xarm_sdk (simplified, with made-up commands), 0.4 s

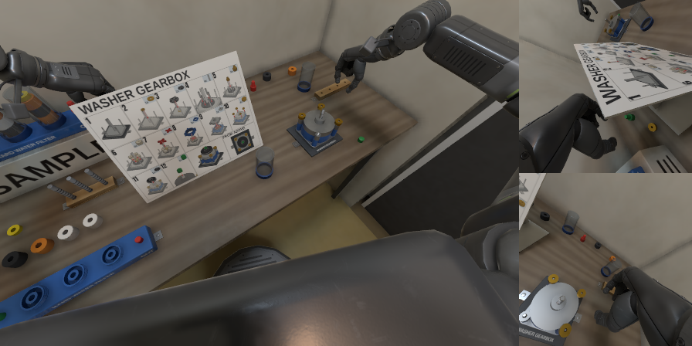R 540 -380 183, 0 0 -100, 97 26 0, 21, tips 14 22 124, 15 72 126, 6 44 74, -10 40 66, -22 39 60. L 581 307 193, 36 9 -93, -25 97 0, 21, tips 15 -22 124, 15 -72 125, 6 -44 74, -10 -40 66, -21 -39 59. Base. Head -12 59. Camera 71 -14 568, 48 -11 -87, -21 -98 1
right.set_servo_cartesian([539.7, -380.2, 183.5, 179.9, 0.2, 104.9])
right.set_gripper_position(186)
right.move_thumb(14.5, 21.9, 124.2)
right.move_index(15.3, 72.3, 125.8)
right.move_middle(5.9, 43.5, 73.8)
right.move_ring(-9.6, 40.2, 65.9)
right.move_little(-21.5, 39.3, 59.5)
left.set_servo_cartesian([580.8, 306.9, 192.8, 179.9, 21.8, -165.6])
left.set_gripper_position(185)
left.move_thumb(14.8, -21.8, 124.4)
left.move_index(15.1, -71.8, 125.3)
left.move_middle(6.4, -43.6, 74.1)
left.move_ring(-10.0, -40.1, 66.1)
left.move_little(-21.0, -38.9, 59.4)
base.move(0.0, 0.0, 0.0)
head.move(-11.9, 58.9)

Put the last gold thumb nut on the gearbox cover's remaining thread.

right.set_servo_cartesian([539.7, -380.0, 183.7, 179.9, 0.1, 104.9])
right.set_gripper_position(184)
right.move_thumb(14.6, 21.7, 124.3)
right.move_index(15.1, 71.8, 125.8)
right.move_middle(5.8, 43.7, 74.1)
right.move_ring(-9.7, 40.4, 65.4)
right.move_little(-21.6, 39.4, 58.8)
left.set_servo_cartesian([579.7, 306.0, 167.8, 179.9, 21.7, -165.6])
left.set_gripper_position(186)
left.move_thumb(15.5, -21.3, 124.1)
left.move_index(15.1, -71.4, 124.7)
left.move_middle(6.3, -43.6, 73.5)
left.move_ring(-10.0, -40.1, 66.2)
left.move_little(-20.8, -38.8, 59.3)
